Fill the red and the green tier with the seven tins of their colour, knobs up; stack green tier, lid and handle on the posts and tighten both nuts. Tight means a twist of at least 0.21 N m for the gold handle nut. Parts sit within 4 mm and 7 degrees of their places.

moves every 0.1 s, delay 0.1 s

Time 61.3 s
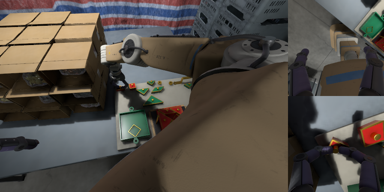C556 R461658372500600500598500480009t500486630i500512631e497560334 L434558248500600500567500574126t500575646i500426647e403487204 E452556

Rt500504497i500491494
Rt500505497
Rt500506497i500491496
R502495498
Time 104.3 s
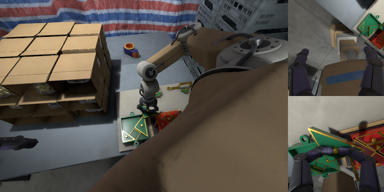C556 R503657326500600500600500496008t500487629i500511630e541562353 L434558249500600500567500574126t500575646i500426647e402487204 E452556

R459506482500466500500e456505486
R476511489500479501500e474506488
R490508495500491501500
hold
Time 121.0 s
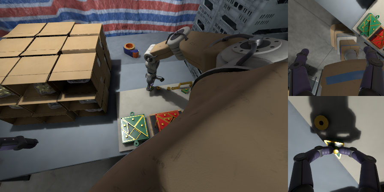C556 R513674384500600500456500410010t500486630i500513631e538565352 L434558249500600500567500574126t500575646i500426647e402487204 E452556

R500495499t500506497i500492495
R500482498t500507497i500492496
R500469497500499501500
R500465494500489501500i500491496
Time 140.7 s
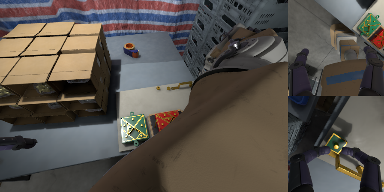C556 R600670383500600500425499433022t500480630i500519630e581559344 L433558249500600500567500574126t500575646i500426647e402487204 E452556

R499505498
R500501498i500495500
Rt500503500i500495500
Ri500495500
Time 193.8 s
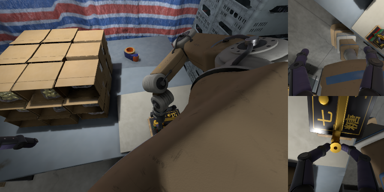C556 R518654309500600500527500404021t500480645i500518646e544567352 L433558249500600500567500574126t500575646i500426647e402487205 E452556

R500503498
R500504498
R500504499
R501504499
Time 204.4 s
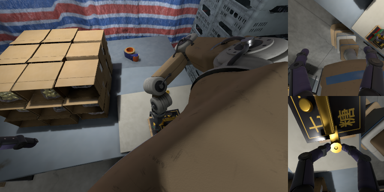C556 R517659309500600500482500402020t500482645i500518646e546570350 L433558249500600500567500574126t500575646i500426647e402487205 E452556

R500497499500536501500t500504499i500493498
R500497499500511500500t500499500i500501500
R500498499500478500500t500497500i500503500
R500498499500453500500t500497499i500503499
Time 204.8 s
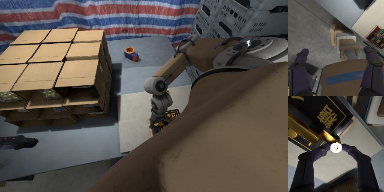C556 R517659310500600500435500424022t500481646i500519647e547570350 L433558249500600500567500574126t500575646i500426647e402487205 E452556

R500498499501441500500e493496502
R500499498501438500500
R500499498501438499500
R501499498500438499500t500503501i500497501
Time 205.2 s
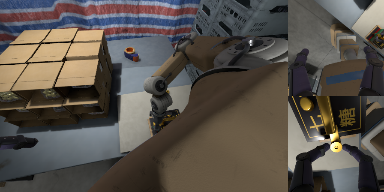C556 R517659310500600500506500400028t500478645i500522646e546569351 L433558249500600500567500574126t500575646i500426647e402487205 E452556

R501498499500438500500
R500498499500446500500i500497501
R500499499501489500500t500498500i500495500e496498501
R500499499500533500500t500503499i500495498
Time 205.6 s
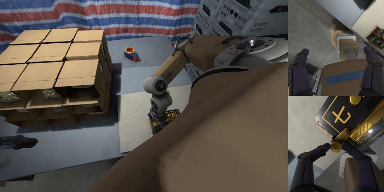C556 R517659310500600500580500439024t500480646i500521647e545568351 L433558249500600500567500574126t500575646i500426647e402487205 E452556

R500499499500556500500t500510496i500485494
R500499499500561500500t500517494i500477490
R500498498500562500500t500517493i500475488
R500498498500560500500i500475489e501501500
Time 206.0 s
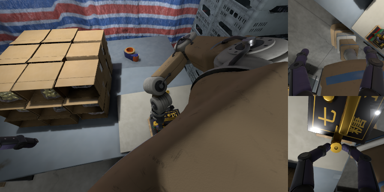C556 R517659310500600500526500404021t500481645i500519646e545569351 L433558249500600500567500574126t500575646i500426647e402487205 E452556

R500498499500560500500
R499498499500557501500t500512496i500481493
R500498499500536501500t500504499i500493498
R500498499500511500500t500499500i500501500
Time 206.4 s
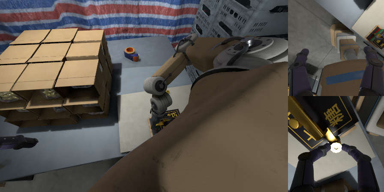C556 R517659310500600500444500417020t500481645i500519646e547570350 L433558249500600500567500574126t500575646i500426647e402487205 E452556

R499498499500478500500t500497500i500503500
R499498499501453500500t500497500i500503500
R501499498501442500500e494496502
R501499498500439499500
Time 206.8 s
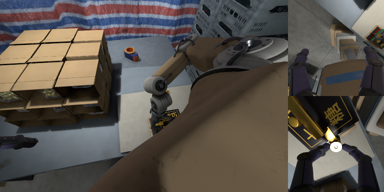C556 R517659310500600500453499412025t500479646i500521646e547570350 L433558249500600500567500574126t500575646i500426647e402487205 E452556

R500498499500438499500
R501498499500439500500t500504500i500495500
R501499498501439500500
R500499498501446500500t500504500i500495500
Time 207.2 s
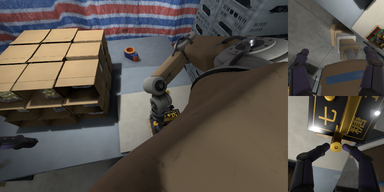C556 R517659310500600499549499413027t500478646i500522647e545568351 L433558249500600500567500574126t500575646i500426647e403487205 E452556

R500499498500489500500t500503499i500495498e497497501
R500499499500533500500t500509496i500486494
R500498499500556500500t500515493i500477489
R500498499500561500500t500514494i500478491
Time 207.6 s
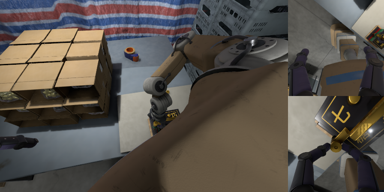C556 R517659310500600500566500425022t500480646i500519646e544568351 L433558249500600500567500574126t500575646i500426647e402487205 E452556

R500498499500561501500t500515494i500477490
R500498499500562501500
R500498499500560500500e502501501
R500498499500556500500t500511496i500482493
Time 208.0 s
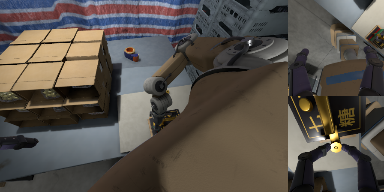C556 R517659310500600500482500402020t500481645i500518646e546570350 L433558249500600500567500574126t500575646i500426647e402487205 E452556

R500498499500536500500t500504499i500494498
R500498499500512500500t500499500i500501500
R500498499500479500500t500497500i500503500
R500498499500453500500t500497500i500503500
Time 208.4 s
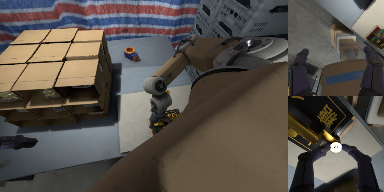C556 R517659310500600500435500424022t500481646i500519646e546570350 L433558249500600500567500574126t500575646i500426647e402487205 E452556

R501498498500441500500e496495502
R501499498500438500500i500501500
R500499499501439500500
R500499499501439500500t500504500i500496500
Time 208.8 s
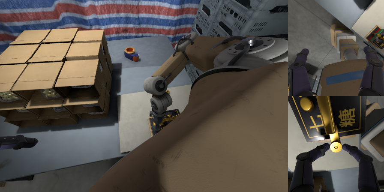C556 R517659310500600499506499400028t500478646i500522646e546569351 L433558249500600500567500574126t500575646i500426647e402487205 E452556

R500498498500438500500
R500498498500445500500i500499500
R500499499501489500500t500502499i500495498e495497502
R500499499500534500500t500508497i500486495
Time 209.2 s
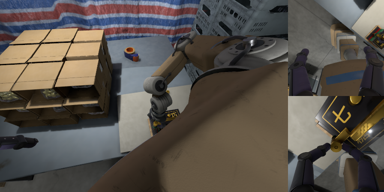C556 R517659310500600500580500440024t500480646i500521647e545568351 L433558249500600500567500574126t500575646i500426647e402487205 E452556

R501498499500557500500t500514494i500477490
R500498499500561500500t500515494i500476490
R500498499500561500500t500516494i500476490
R500498499500562500500
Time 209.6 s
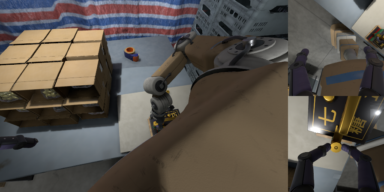C556 R517659310500600500527500404020t500481645i500519646e545569351 L433558249500600500567500574126t500575646i500426647e402487205 E452556

R500498499500561500500
R500498499500557500500t500512495i500482493e502500500
R500498499500538500500t500504499i500494498
R500498499500510500500t500499500i500501500
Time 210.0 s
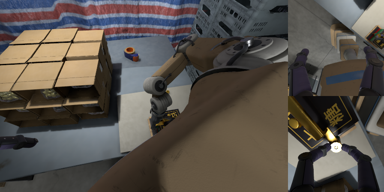C556 R517659310500600500444500417020t500482645i500519646e546570350 L433558249500600500567500574126t500575646i500426647e402487205 E452556

R500498498500478500500t500497500i500503500
R500498498500453500500t500497500
R500499498500440500500
R500499499500438500500e495496502
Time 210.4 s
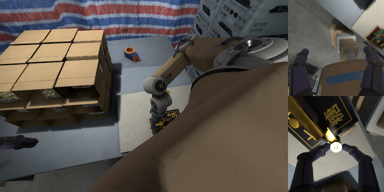C556 R517659310500600500462500407026t500479645i500521646e546570350 L433558249500600500567500574126t500575646i500426647e402487205 E452556

R500499499501439500500
R500498499501439500500t500504501i500496501
R500498498500439500500
R500499498500442500500t500504500i500499500
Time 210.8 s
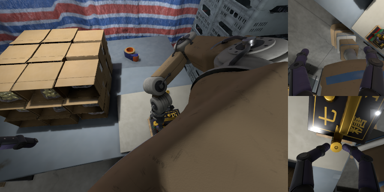C556 R517659310500600500538500408027t500478646i500522646e545569351 L433558249500600500567500574126t500575646i500426647e402487205 E452556

R501499499500464500500t500503498i500494498
R501499499500486500500t500509496i500485494
Rt500515493i500476490
Rt500516493i500476489
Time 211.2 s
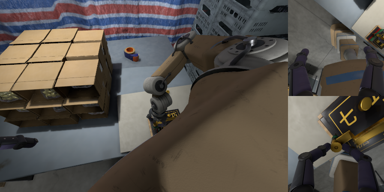C556 R517659310500600500587500451022t500481646i500519646e545568351 L433558249500600500567500574126t500575646i500426647e402487205 E452556

R500498499501505500500t500517493i500476490e496498501
R500498499500525500500
R500498499500547500500
R500498499500558500500
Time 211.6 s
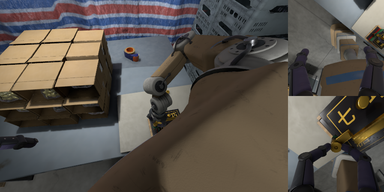C556 R517659310500600500579500439020t500482645i500518646e544568351 L433558249500600500567500574126t500575646i500426647e402487205 E452556

R500498499500560500500
R500498499500562500500e501500500
R500498499500561500500
R500498499500561500500
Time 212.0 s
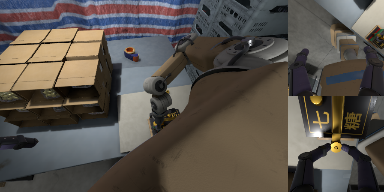C556 R517659310500600500505500400020t500482645i500518646e546569351 L433558249500600500567500574126t500575646i500426647e402487205 E452556

R500498499500557500500t500512496i500482493
R500498498500537500500t500504499i500493498
R500498499500511500500t500499500i500501500
R500498499501478500500t500497500i500503500
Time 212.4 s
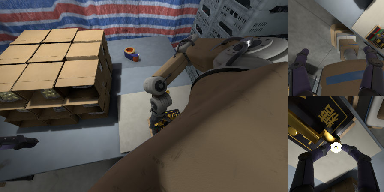C556 R517659310500600499435500424021t500481646i500519646e547570350 L433558249500600500567500574126t500575646i500426647e402487205 E452556

R500498499501453500500i500504500e494496503
R500498498500441500500t500498500i500502500
R500498498500439500500
R501499498500439500500t500499500
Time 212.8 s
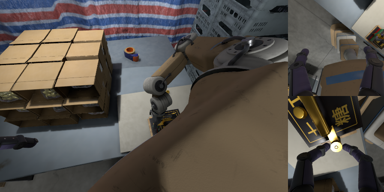C556 R517659310500600500474500403027t500478646i500522646e545569351 L433558249500600500567500574126t500575646i500426647e402487205 E452556

R501499499500439500500t500504500i500496500
R500499499501438500500e494496502
R500498499501446500500t500504500i500495500
R500498498500489500500t500501500i500499500
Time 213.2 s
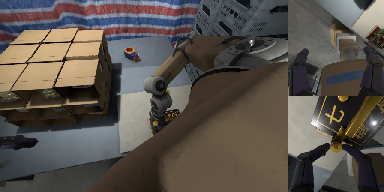C556 R517659310500600500567500426024t500480646i500521647e544568351 L433557249500600500567500574126t500575646i500426647e402487205 E452556

R500499498500533500500t500506498i500490497
R500499499500556500500t500513495i500481492
R501499499500561500500t500517493i500474489
R500498499500561500500t500517493i500476489
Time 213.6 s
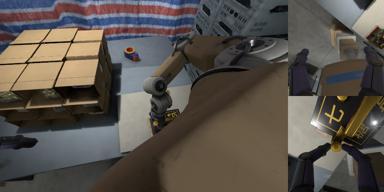C556 R517659310500600500548500412021t500481646i500519646e545569351 L434557249500600500567500574126t500575646i500426647e403487205 E452556

R500498499500562500500t500517493i500475489e502500500
R500498499500562500500
R500498499500557500500t500513495i500481493
R500498499500537501500t500504499i500493498
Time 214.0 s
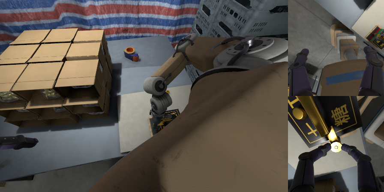C556 R517659310500600500462500407020t500482646i500518646e546570350 L433558249500600500567500574126t500575646i500426647e402487205 E452556

R500498498500510501500t500499500i500501500
R500498498500478500500t500497500i500503500
R500498499500453499500t500496500i500504500e494496502
R500499499501441500500
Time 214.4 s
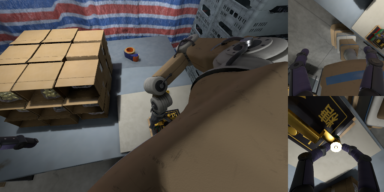C556 R517659309500600500445500417024t500479646i500520646e547570350 L433558249500600500567500574126t500575646i500426647e402487205 E452556

R500499498500439500500
R501499498500438500500
R500498499501438500500t500505500i500495500e494496502
R500498499501438500500
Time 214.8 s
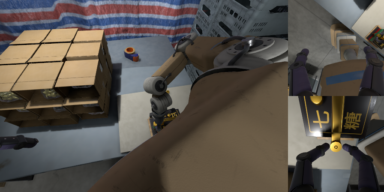C556 R517659309500600499517499401030t500477646i500523647e546569351 L433558249500600500567500574126t500575646i500426647e402487205 E452556

R500499499500446500500t500505500i500495500
R501499499500489500500t500503499i500495499
R501499499500533500500t500508497i500486495
R500499498500556500500t500515494i500477490e499502499
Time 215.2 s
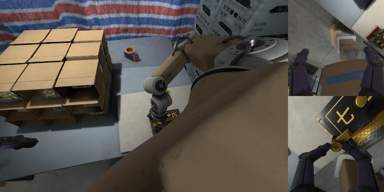C556 R517659310500600500578500437023t500481646i500520647e545568351 L433558249500600500567500574126t500575646i500426647e403487205 E452556

R500499499500561500500t500517493i500475489
R500498499500561500500t500518493i500475489
R500498499500561500500
R500498499500561500500
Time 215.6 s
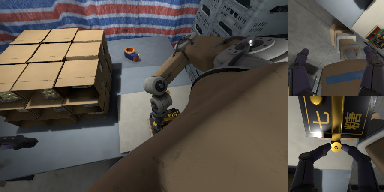C556 R517659310500600500516500401020t500482646i500519646e546569351 L433558249500600500567500574126t500575646i500426647e402487205 E452556

R500498498500557500500t500513495i500481492e501501500
R500498498500537500500t500504499i500493498
R500498499500512500500t500499500i500501500
R500498499500478500500t500497500i500503500
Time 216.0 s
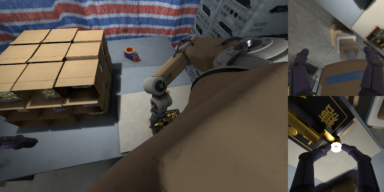C556 R517659310500600500435500424021t500482646i500519646e546570350 L433558249500600500567500574126t500575646i500426647e402487205 E452556

R500498499500452500500t500496500i500504500
R500499498500441500500
R500499498500439500500e495496502
R500499499501438500500t500499500
